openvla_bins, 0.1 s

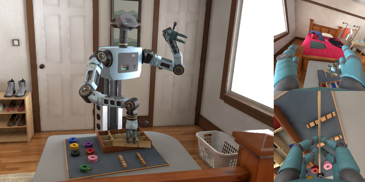R -31 288 1386, -2 97 22, -9 22 -97, 0, tips 19 -6 129, 19 7 130, -19 7 130, -19 -7 130. L 260 -360 1608, 12 36 -92, -96 -21 -20, 112, tips 19 66 131, 19 -66 131, -19 -66 131, -19 66 131. Base. Camera 739, 4 -97 -24

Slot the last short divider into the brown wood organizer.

125 126 138 127 143 131 0 128 128 128 128 128 128 128 128 128 128 128 128 128 128 128 128 128 128 255 128 128 128 128 128 128 128 128 128 128 128 128 128 128 128
